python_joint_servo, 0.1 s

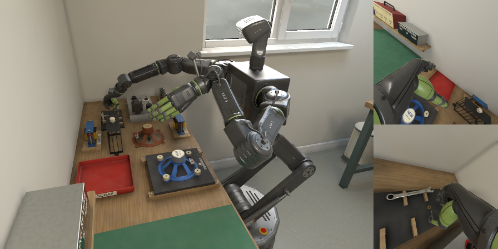R joints 94 36 -115 48 74 -54 64, 686 -416 41, 0 0 -100, 77 -63 0, 11, tips 17 29 106, 17 65 108, 6 43 75, -10 41 66, -22 39 60. L joints 81 48 -50 132 42 -103 133, 499 173 322, 66 -51 -56, -61 -79 1, 96, tips 15 12 123, 21 -106 124, 4 -106 125, -13 -107 122, -28 -104 102. Torso joints 318. Base. Camera 625 978 698, -24 -84 -49, -96 27 2
right.servo_j([1.637, 0.625, -2.006, 0.842, 1.286, -0.939, 1.118])
right.gripper.move(0.011)
right.move_thumb(0.017, 0.029, 0.106)
right.move_index(0.017, 0.065, 0.108)
right.move_middle(0.006, 0.043, 0.075)
right.move_ring(-0.010, 0.041, 0.066)
right.move_little(-0.022, 0.039, 0.060)
left.servo_j([1.413, 0.840, -0.867, 2.296, 0.740, -1.799, 2.313])
left.gripper.move(0.096)
left.move_thumb(0.015, 0.012, 0.123)
left.move_index(0.021, -0.106, 0.124)
left.move_middle(0.004, -0.106, 0.125)
left.move_ring(-0.013, -0.107, 0.122)
left.move_little(-0.028, -0.104, 0.102)
torso.move(0.318)
base.move(0.000, 0.000, 0.000)

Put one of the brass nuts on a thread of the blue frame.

right.servo_j([1.609, 0.606, -2.002, 0.807, 1.286, -0.933, 1.117])
right.move_thumb(0.018, 0.028, 0.106)
right.move_little(-0.022, 0.039, 0.059)
